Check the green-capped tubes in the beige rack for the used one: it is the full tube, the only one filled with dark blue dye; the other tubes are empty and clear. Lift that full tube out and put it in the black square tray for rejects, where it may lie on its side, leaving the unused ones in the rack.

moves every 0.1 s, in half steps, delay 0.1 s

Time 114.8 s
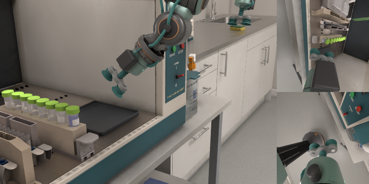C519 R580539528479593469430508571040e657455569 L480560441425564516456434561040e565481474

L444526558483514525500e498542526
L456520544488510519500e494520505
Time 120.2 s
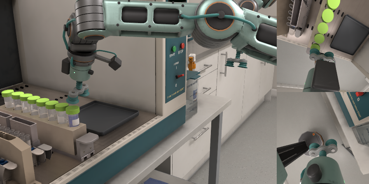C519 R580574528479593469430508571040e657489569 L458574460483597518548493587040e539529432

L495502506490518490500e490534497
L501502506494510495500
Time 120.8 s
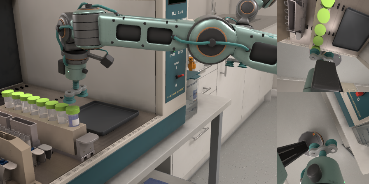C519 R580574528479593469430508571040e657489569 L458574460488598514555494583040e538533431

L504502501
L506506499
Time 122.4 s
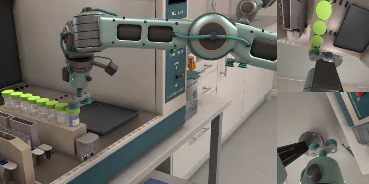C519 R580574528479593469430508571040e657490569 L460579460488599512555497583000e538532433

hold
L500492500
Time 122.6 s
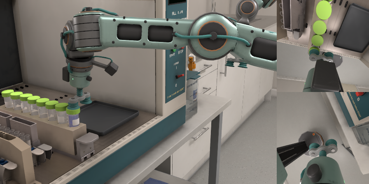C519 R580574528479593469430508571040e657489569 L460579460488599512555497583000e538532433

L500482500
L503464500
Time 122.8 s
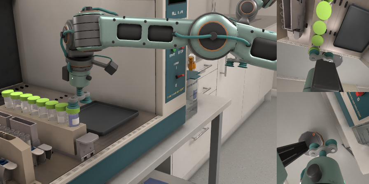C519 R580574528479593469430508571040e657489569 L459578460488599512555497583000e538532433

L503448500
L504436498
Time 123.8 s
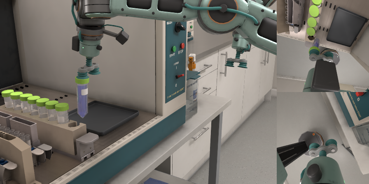C519 R580574528479593469430508571040e657489569 L467563470483598514551496586000e546517441

L524536544524472511500
L515526534528470513500
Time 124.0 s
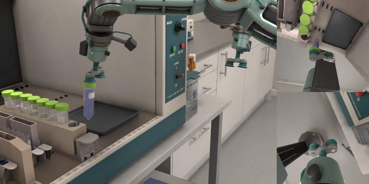C519 R580574528479593469430508571040e657490569 L470567475477596519542492590000e553512452

L505514526528472513500
L501514521528472513500
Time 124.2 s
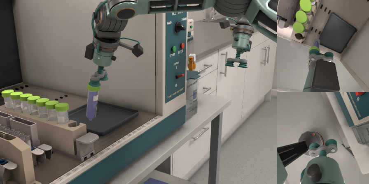C519 R580574528479592469430508571040e657490569 L471569478470592524532486594000e558509459

L503514520526472512500
L504512521529474512500
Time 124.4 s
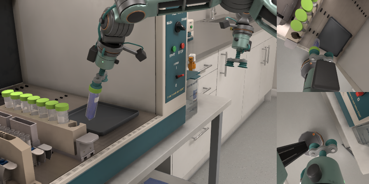C519 R580574528479593469430508571040e657490569 L471570480462588528523480595000e563508464

L504510521530476510500
L503510520532476511500
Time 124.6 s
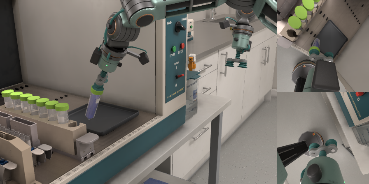C519 R580574528479593469430508571040e657490569 L471572483456584532515472595000e566507466

L501508516532476511500
L501510516533476510500
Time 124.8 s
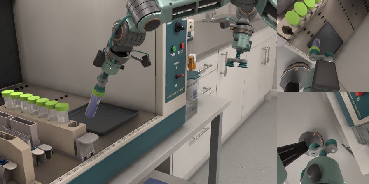C519 R580574528479593469430508571040e657490569 L471573485449579535507463593000e568506469

L502510517533476510500
L502510517532478511500
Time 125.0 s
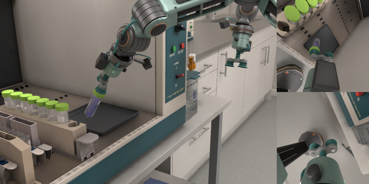C519 R580574528479593469430508571040e657490569 L471574486444573538500454589000e570505470

L502510517533478513500e514502518
L502514514534480511500
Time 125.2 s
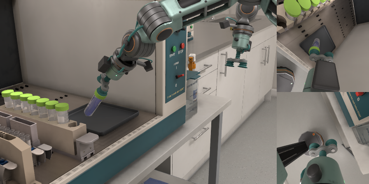C519 R580574528479593469430508571040e657490569 L471575488437567540495445583000e572506473

L502516511537482511500
L503518510538484509500
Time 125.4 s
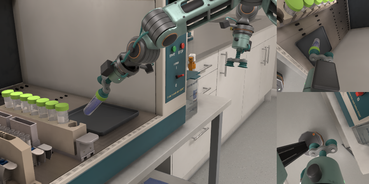C519 R580574528479593469430508571040e657489569 L471576490432560543491435576000e572506474

L503518510538484509500e486494479
L503518510537484511500e481496478
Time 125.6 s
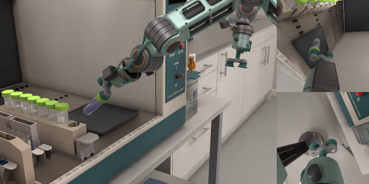C519 R580574528479593469430508571040e657490569 L472579491428553545488426566000e572506472

L503518510537484511500
L503518510537484511500
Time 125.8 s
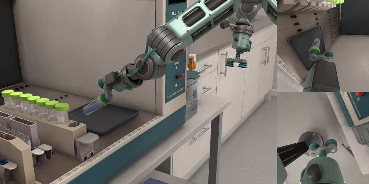C519 R580574528479593469430508571040e657489569 L472580492424545547486418556000e570506471

L502520511540486510500
L503524510540488510500
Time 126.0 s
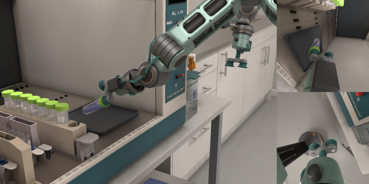C519 R580574528479593469430508571040e657489569 L472582493420537547485412544000e569507471

L502526507540490510500
L502526507543492510500
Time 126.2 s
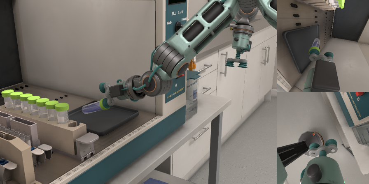C519 R580574528479593469430508571040e657489569 L472585494417529548486406531000e566509470

L502526507543492510500
L502526507542492512500
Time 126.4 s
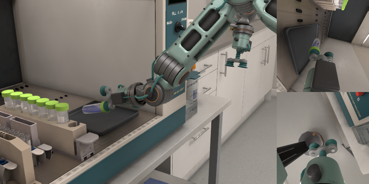C519 R580574528479593469430508571040e657489569 L472588495416520550487402517000e562512467

L504526508540492510500
L504520505533494510500
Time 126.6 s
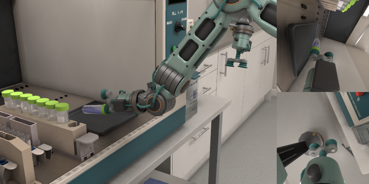C519 R580574528479593469430508571040e657489569 L473591496414512549489401504000e558515464

L502514504524494508500
L502508501515496507500
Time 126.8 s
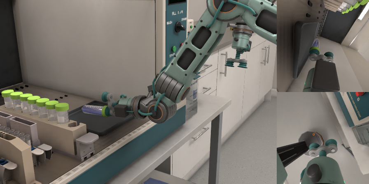C519 R580574528479593469430508571040e657489569 L473593496413506548490401495000e555518462

hold
hold
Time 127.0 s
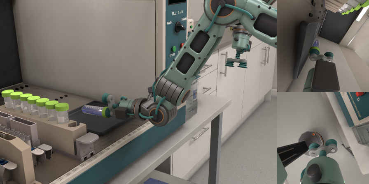C519 R580574528479593469430508571040e657489569 L473593496412505548491401493000e554518461

hold
hold
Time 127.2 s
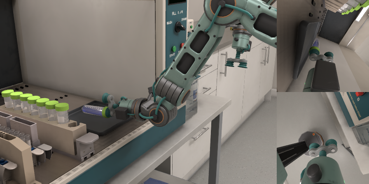C519 R580574528479593469430508571040e657489569 L473593496412505548491401493000e554518461

L500504500
L500510500
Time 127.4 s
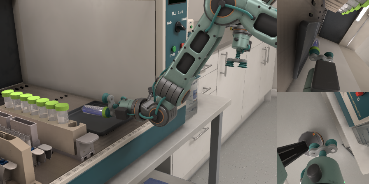C519 R580574528479593469430508571040e657489569 L473593496412505548491401493000e554518461

L500512500
L501512498
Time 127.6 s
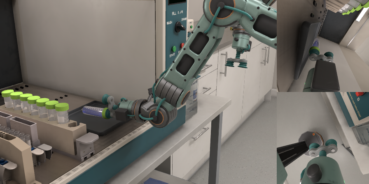C519 R580574528479593469430508571040e657489569 L473595496412505548491401493000e553520461

L501512498
L500512500
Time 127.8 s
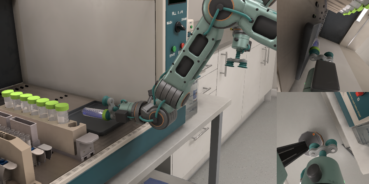C519 R580574528479593469430508571040e657489569 L473596496412505548491401493000e553521462

L500510500
L501510498
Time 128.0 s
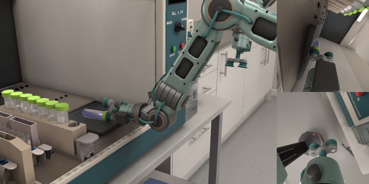C519 R580574528479593469430508571040e657489569 L473597496412505548491401493000e552522462

L500498500500500500500
L500496500500500500500
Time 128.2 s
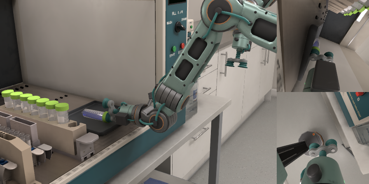C519 R580574528479593469430508571040e657489569 L473597496413505548490401493000e552522462

hold
hold
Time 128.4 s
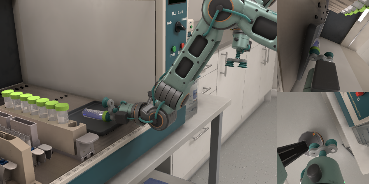C519 R580574528479593469430508571040e657489569 L473597496413506548490401494000e553521462

hold
hold
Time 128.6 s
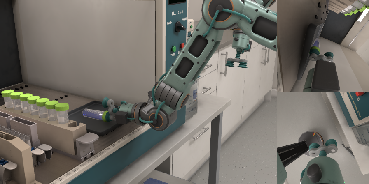C519 R580574528479593469430508571040e657489569 L473597496413506548490401494000e553521462

L501500498504498505530
L501500498505498506500
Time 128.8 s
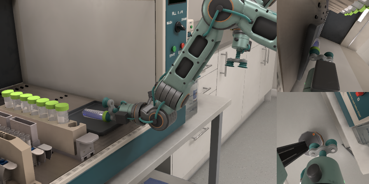C519 R580574528479593469430508571040e657489569 L473597496413506548490401494000e553521462

hold
hold
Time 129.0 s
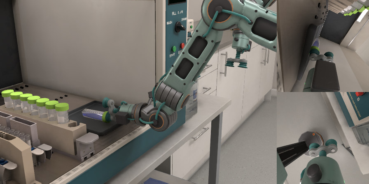C519 R580574528479593469430508571040e657489569 L473597496412504548491401492040e552522461

L500500500500500503500
hold
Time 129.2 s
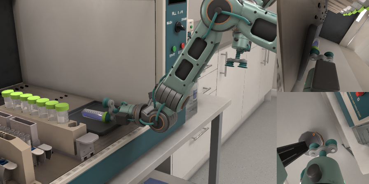C519 R580574528479593469430508571040e657489569 L473597496412503548492401492040e552522461

L501498498
L508492496
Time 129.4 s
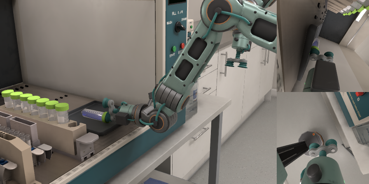C519 R580574528479593469430508571040e657489569 L473597496412503548493401492040e552522461

L514482491498500499500
L518466489496500492500
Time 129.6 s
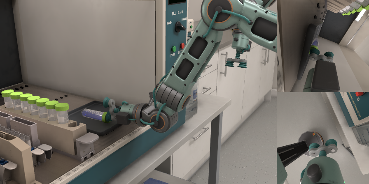C519 R580574528479593469430508571040e657489569 L474595495412503548492401493040e553520461

L518448489491500486500
L518430489489500479500
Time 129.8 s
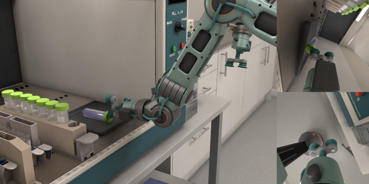C519 R580574528479593469430508571040e657489569 L476590494413509548487401495040e556513460

L518426489487500475500e557410481
L514434491487498478500
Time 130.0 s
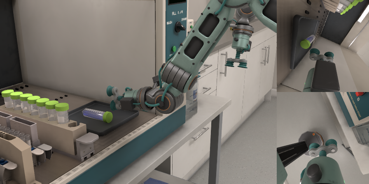C519 R580574528479593469430508571040e657489569 L478582493414519547478402500040e562503458

L510454493489498484500
L505478496494500491500
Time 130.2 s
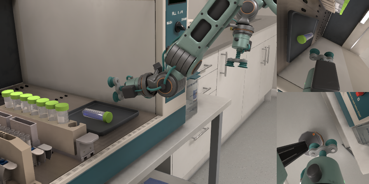C519 R580574528479593469430508571040e657489569 L480577492415526546473404503040e567497456

L500494500
hold
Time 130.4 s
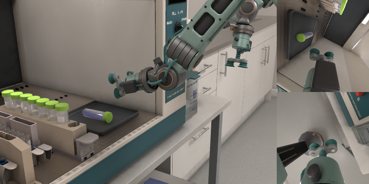C519 R580574528479593469430508571040e657489569 L480576492416528546471404504040e567496456

hold
hold
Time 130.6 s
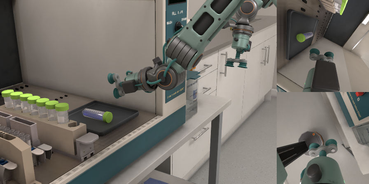C519 R580574528479593469430508571040e657489569 L480576492416528546471404504040e567496456

hold
hold
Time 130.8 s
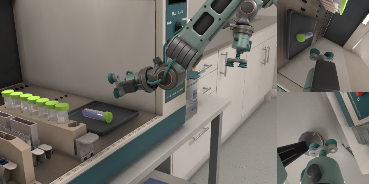C519 R580574528479593469430508571040e657489569 L480576492416528546471404504040e567496456

hold
hold
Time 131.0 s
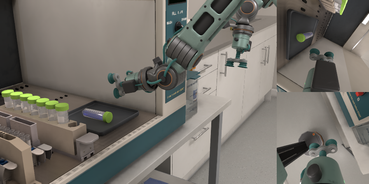C519 R580574528479593469430508571040e657489569 L480576492416528546471404504040e567496456

hold
hold
